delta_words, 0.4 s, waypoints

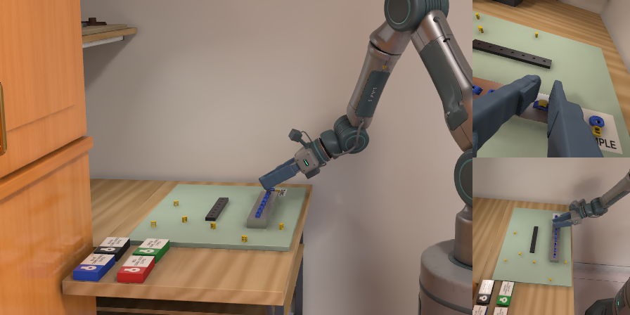R 68 474 1941, -85 51 12, 16 4 99, 17. Base. Camera 536, 0 21 98, 100 1 0

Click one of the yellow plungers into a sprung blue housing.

R right 9 up 9 near 15 tipaway 2 B500500500
